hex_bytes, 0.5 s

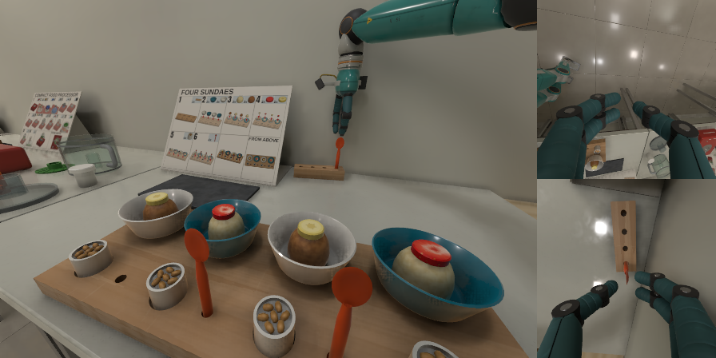R 208 73 563, 1 100 1, 17 -1 99, 21, tips 0 -20 146, 12 19 147, -12 19 146. L -445 -109 -250, -19 97 15, -93 -22 29, 15, tips 0 17 145, 12 -16 146, -12 -16 147. Base. Head -40 22. Camera 222, 0 37 93, 100 0 0

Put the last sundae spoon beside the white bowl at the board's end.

800800800800800800D488008008008008008008008008009B891D76F7758FA3A2E07800800800800800800800800800800800800800800
